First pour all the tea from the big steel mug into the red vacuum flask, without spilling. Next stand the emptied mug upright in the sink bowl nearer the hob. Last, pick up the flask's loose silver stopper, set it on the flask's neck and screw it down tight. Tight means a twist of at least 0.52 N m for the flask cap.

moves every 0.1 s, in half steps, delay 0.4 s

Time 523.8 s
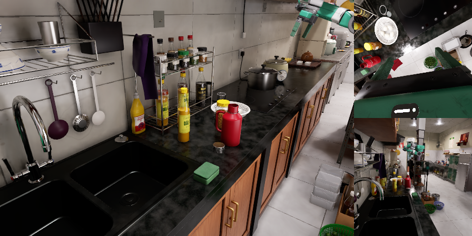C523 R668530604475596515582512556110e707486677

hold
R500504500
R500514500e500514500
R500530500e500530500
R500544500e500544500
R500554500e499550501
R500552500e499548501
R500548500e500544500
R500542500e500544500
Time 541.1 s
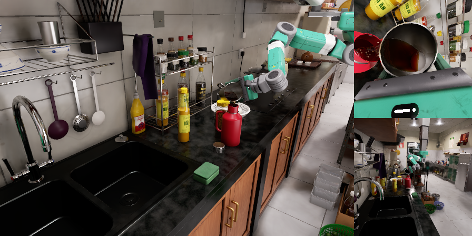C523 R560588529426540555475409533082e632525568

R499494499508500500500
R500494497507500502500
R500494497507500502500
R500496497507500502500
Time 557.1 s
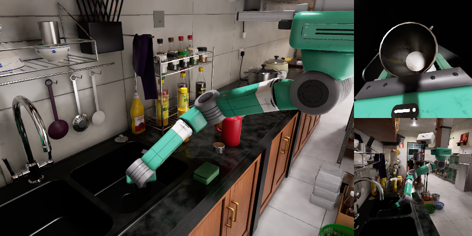C523 R461665464491567573599500513082e531581456

hold
hold
R500500500
hold
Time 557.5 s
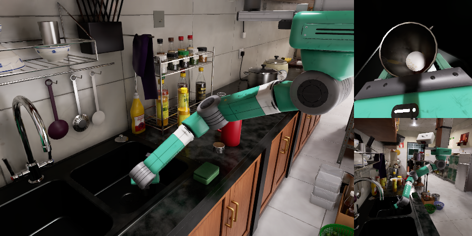C523 R464672470495567574600500507082e532584456

hold
hold
R501500499
hold
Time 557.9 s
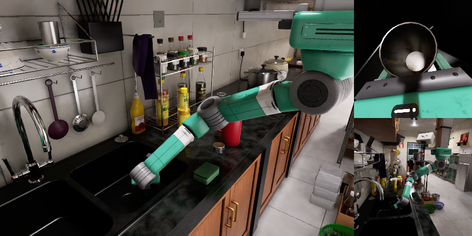C523 R464672471495567574600500507082e532584456

hold
hold
hold
R499504499
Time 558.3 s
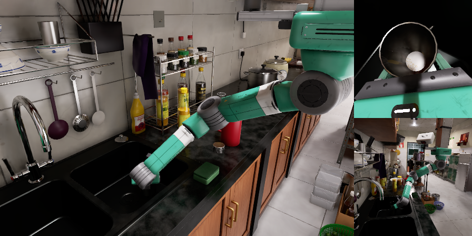C523 R464672470495567574600500507082e532584456

R499508499
R500512500
R500512500
R500512500
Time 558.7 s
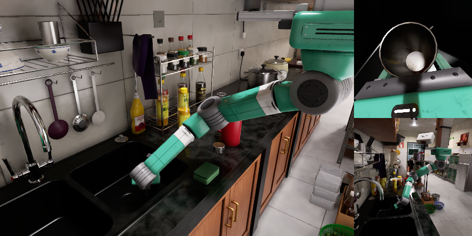C523 R464673470495567574600500507082e532585456

R499512499
R501500499
hold
hold
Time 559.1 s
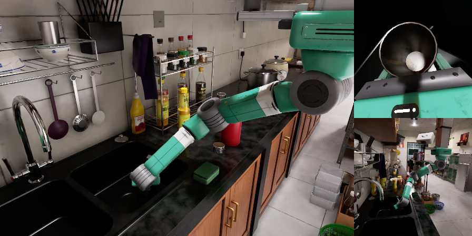C523 R464675471495567574600500507082e532586454

hold
hold
hold
R500500500500500500528
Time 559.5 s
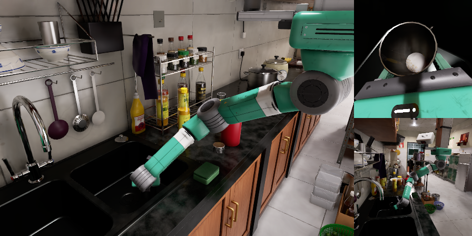C523 R464675470495567574600500507082e532586454

hold
hold
hold
hold
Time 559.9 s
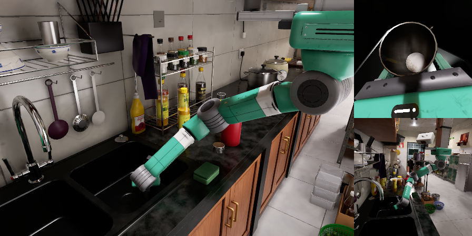C523 R464675470495567574600500507082e532586455

hold
hold
R500490494
R500478486
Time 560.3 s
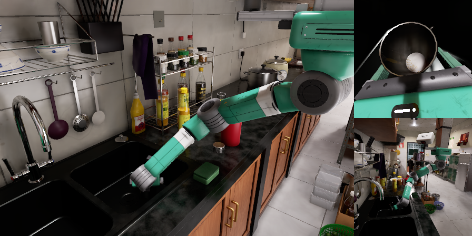C523 R464675470495567574600500507110e532586454

R503456475500502500500
R505440465
R511420459500506500500
R515404461500512500500
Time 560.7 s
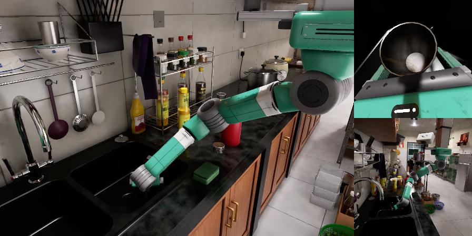C523 R464674470495567574600500507110e532585455

R525396471494518500500e505452531
R536396485486526500500e516452540
R551404510476534501500e537450556
R563416528467540503500e551436568
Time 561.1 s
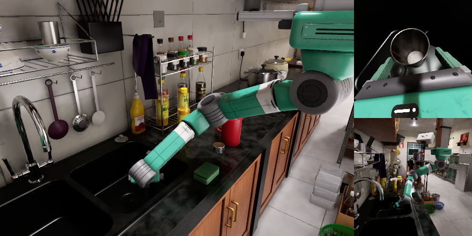C523 R465661463496567574600500505110e532579459

R575432544462546506500e569430575
R581448553460548510500e594452576
R589464556460550513500e616486569
R592476556464550515500e629506560
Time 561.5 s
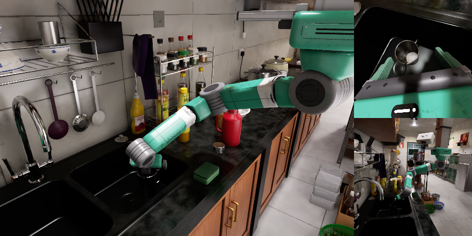C523 R473642461508575565599501487110e539569470

R595482556467550518500
R595488553470548518500
R599492549475548518500
R601494545478548518500
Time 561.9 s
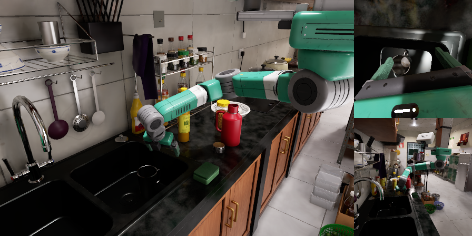C523 R489632471518590539590501457110e559563483

R602496541483548519500e643522499
R605498538485546517500
R608498532490546515500
R607500525491544514500
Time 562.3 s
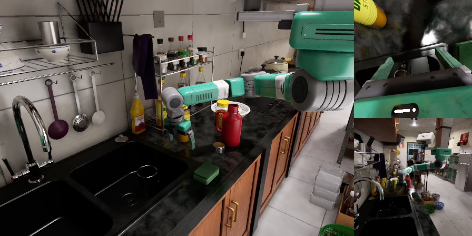C523 R507630481515598516571501430110e587568489

R599500520494540511500
R586500515496534510500
R565500510497526506500
R547500505497518503500
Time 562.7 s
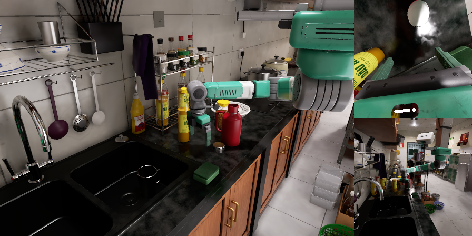C523 R528629488506600504546501411110e614573485

R525500503
R510500502500504500500
hold
hold
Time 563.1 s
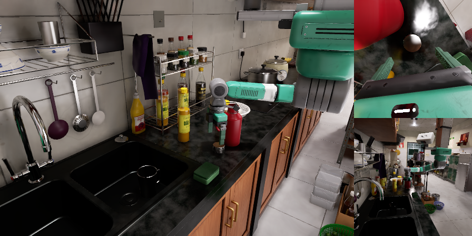C523 R544629491500600500526500403110e630576478

R500510500500500500470e500494503
R499522501e500502500
R500536503
R497548503
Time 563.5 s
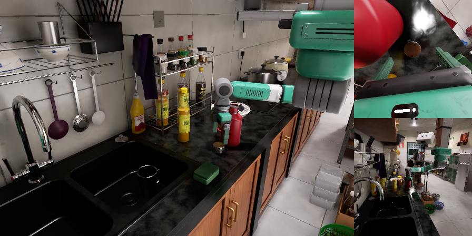C523 R546629491500600500523500403110e631576477

R498554504
R499552501
R500540500
R501528499
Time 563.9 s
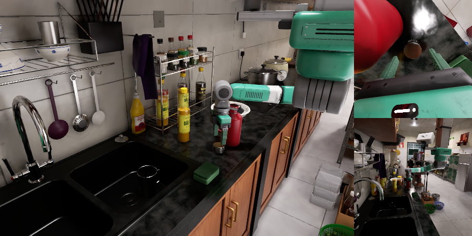C523 R546634491500600500523500403080e631578477

R500514500500500500500
hold
hold
R500500500
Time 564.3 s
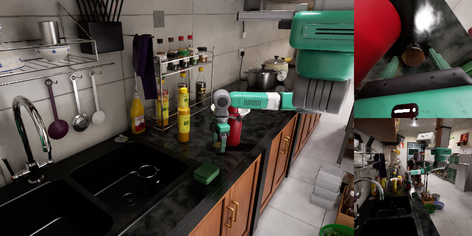C523 R545643491500600500523500403080e631581475

hold
R500500500500500500460
R500500500500500500460
R500500500500500500460
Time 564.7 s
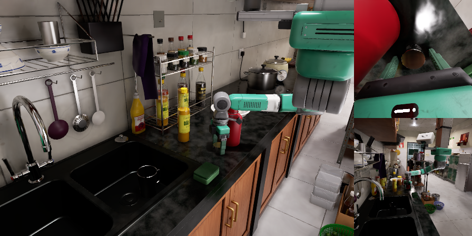C523 R545644492500600500523500403080e630582475

R500500500500500500460
R500500500500500500490
R500500500500500500490
R500500500500500500490
